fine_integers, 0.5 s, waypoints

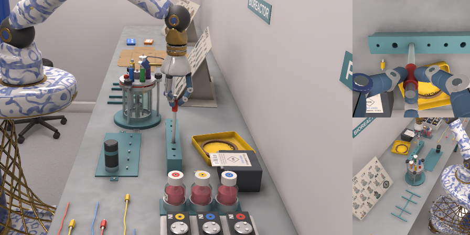R 611 -149 206, 0 0 -100, 39 92 0, 12, tips 0 -14 146, 11 6 147, -13 7 146. Base. Camera 705 -1297 668, -7 91 -41, 100 9 3
61130,-14917,20595,6261,30784,-65,1158,0,-1380,14604,1131,600,14651,-1277,744,14640,0,0,0

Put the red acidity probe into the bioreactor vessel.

53815,-12474,28938,6630,30746,-152,16,0,171,13773,-859,-494,13356,657,-405,13396,-7,-2,1
